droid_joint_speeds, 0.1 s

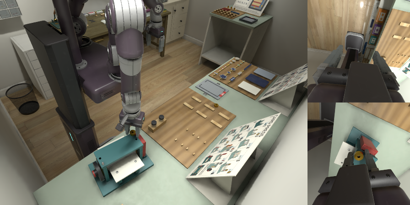R joints 119 18 38 131 -1 -7 -149, -35 -365 1009, 0 0 -100, 52 -86 0, 37. L joints -33 18 31 82 0 49 33, 412 -42 1148, 0 0 -100, 0 -100 0, 94. Torso joints 872. Base. Camera -350 -769 1679, 53 49 -69, 71 -70 5

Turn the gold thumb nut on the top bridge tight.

[0.00, 0.00, -0.01, 0.00, 0.03, 0.01, 0.14, 1.00, 0.00, 0.00, 0.00, 0.00, 0.00, 0.00, 0.00, 0.00, 0.000, 0.000, 0.000, 0.00]
